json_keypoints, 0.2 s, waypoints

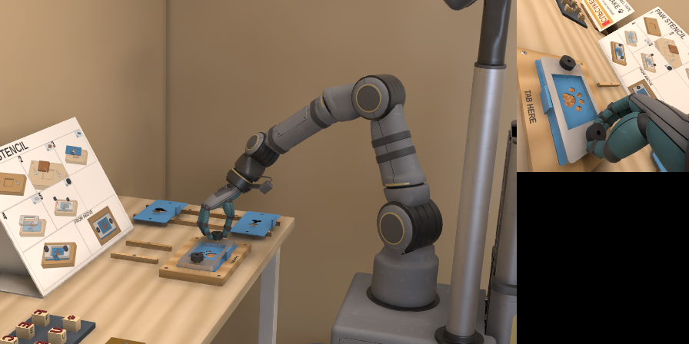R 488 -68 896, -1 0 -100, 87 49 -1, 20, tips 12 22 104, 20 54 105, 6 54 105. Base. Camera -50 1587 1549, 25 -93 -28, -96 -27 4
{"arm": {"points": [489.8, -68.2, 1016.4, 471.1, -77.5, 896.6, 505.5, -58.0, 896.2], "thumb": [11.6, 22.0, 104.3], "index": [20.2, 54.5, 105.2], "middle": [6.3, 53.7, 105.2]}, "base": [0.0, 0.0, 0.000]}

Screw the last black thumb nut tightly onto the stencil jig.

{"arm": {"points": [488.5, -68.3, 1016.3, 475.4, -65.3, 896.5, 499.6, -68.8, 896.2], "thumb": [16.3, 49.7, 93.3], "index": [18.4, 42.1, 101.3], "middle": [4.9, 40.6, 99.7]}, "base": [0.1, 0.0, 0.000]}
